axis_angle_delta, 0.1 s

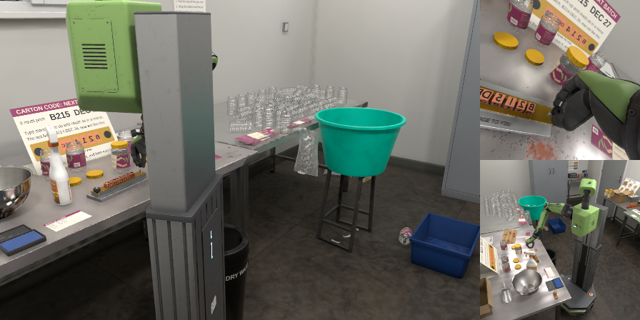R 277 -507 70, -1 -1 -100, 82 -58 -1, 17, tips 15 30 124, 24 61 125, 6 62 125, -10 43 56. Base. Camera -456 881 614, 22 -92 -33, -97 -23 -1

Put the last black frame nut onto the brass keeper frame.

position: 0.2 0.2 -0.4; rotation: -0.51 -0.64 0.58 0.9; gripper: 0.2; thumb: 0.1 1.6 -0.5; index: -0.1 -0.7 -0.2; middle: 0.0 -0.9 -0.4; ring: 0.0 -0.1 0.1
base: 0.0 0.0 0.0
